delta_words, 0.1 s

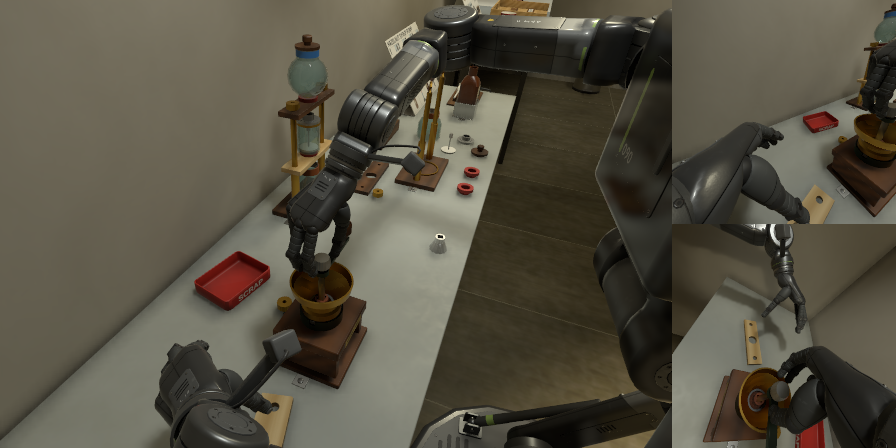R -11 439 519, 0 100 1, -71 0 -71, 40, tips 15 19 124, 24 75 125, 7 74 125, -10 41 66, -21 39 59. L -124 487 338, 20 83 53, 80 17 -57, 96, tips 15 12 123, 21 -106 124, 4 -106 125, -13 -107 122, -28 -104 102. Base. Camera 650, 1 58 81, 100 -2 0

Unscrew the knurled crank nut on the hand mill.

R left 1 near 1 cw 20 open 1t500500500i499501499m500500500r500500500l499500500 L right 0 tipaway 0 B500500500
